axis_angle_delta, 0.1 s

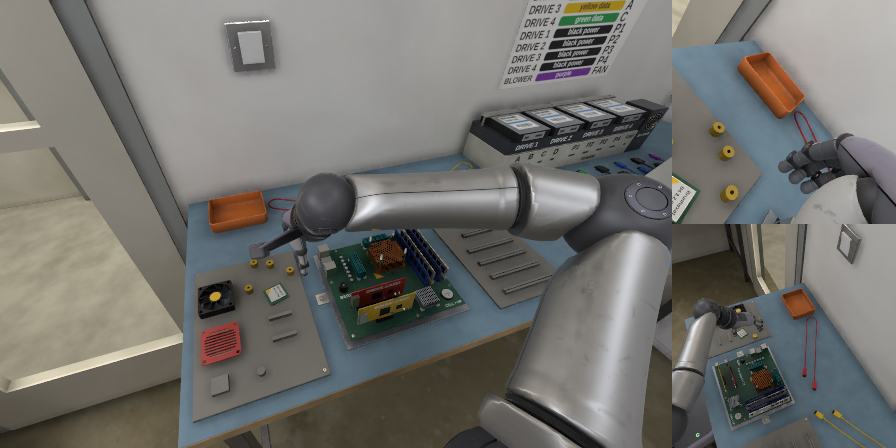R 468 -164 87, 2 5 -100, 99 -15 2, 69, tips 13 -2 104, 18 80 106, 3 80 105, -11 81 102. Base. Head -30 42. Camera 123 -44 476, 64 -37 -67, -50 -87 0

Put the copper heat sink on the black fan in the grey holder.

position: -1.8 -6.3 0.2; rotation: -0.83 0.55 -0.02 1.5; gripper: 6.9; thumb: 0.0 0.0 0.0; index: 0.0 0.0 0.0; middle: 0.0 0.0 0.0; ring: 0.0 0.0 0.0
base: 0.0 0.0 0.0
head: -0.1 0.0
